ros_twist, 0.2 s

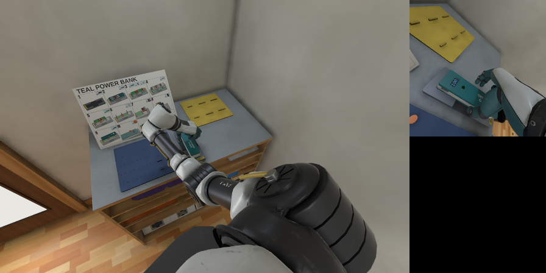R 501 -400 886, -1 0 -100, -33 -94 0, 60, tips 15 9 124, 24 84 125, 6 85 125, -10 41 65, -22 40 58. Base. Head -46 48. Camera 67 -61 1523, 46 -48 -75, -71 -70 1

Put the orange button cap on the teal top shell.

twist: {linear: {x: 0.059, y: 0.032, z: 0.069}, angular: {x: -0.01, y: -0.01, z: 0.47}}
gripper: {position: 0.061}
thumb: {thumb_x: 0.000, thumb_y: 0.000, thumb_z: 0.000}
index: {index_x: 0.000, index_y: 0.000, index_z: 0.000}
middle: {middle_x: 0.000, middle_y: 0.000, middle_z: 0.000}
ring: {ring_x: 0.000, ring_y: 0.001, ring_z: 0.006}
little: {little_x: 0.005, little_y: -0.001, little_z: 0.006}
cmd_vel: {linear: {x: 0.000, y: 0.000}, angular: {z: 0.00}}
head: {pan: 0.00, tilt: 0.00}
